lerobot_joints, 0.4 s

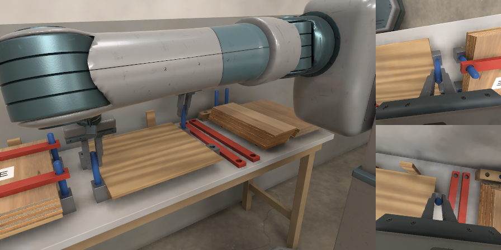R joints 78 -5 -87 78 -121 89 -98, 643 166 124, 32 0 -95, 1 -100 0, 19. L joints 80 101 -96 119 -104 58 -158, 420 595 124, 31 0 -95, -1 100 0, 19. Torso joints 682. Base. Camera -303 685 524, 80 -46 -39, -51 -86 -2
{"right_j1.pos": 77.6, "right_j2.pos": -5.3, "right_j3.pos": -86.6, "right_j4.pos": 78.0, "right_j5.pos": -121.4, "right_j6.pos": 89.1, "right_j7.pos": -98.0, "right_grip.pos": 15, "left_j1.pos": 79.5, "left_j2.pos": 101.2, "left_j3.pos": -95.9, "left_j4.pos": 119.4, "left_j5.pos": -103.5, "left_j6.pos": 57.7, "left_j7.pos": -157.8, "left_grip.pos": 15, "t1.pos": 681.9, "forward.pos": 0.0, "left.pos": 0.0, "turn_left.pos": 0.0}

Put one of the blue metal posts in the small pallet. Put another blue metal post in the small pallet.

{"right_j1.pos": 77.5, "right_j2.pos": -5.4, "right_j3.pos": -86.7, "right_j4.pos": 77.9, "right_j5.pos": -121.5, "right_j6.pos": 89.0, "right_j7.pos": -98.0, "right_grip.pos": 39, "left_j1.pos": 79.5, "left_j2.pos": 101.1, "left_j3.pos": -95.9, "left_j4.pos": 119.2, "left_j5.pos": -103.4, "left_j6.pos": 57.7, "left_j7.pos": -157.8, "left_grip.pos": 39, "t1.pos": 681.9, "forward.pos": 0.0, "left.pos": -0.1, "turn_left.pos": 0.0}
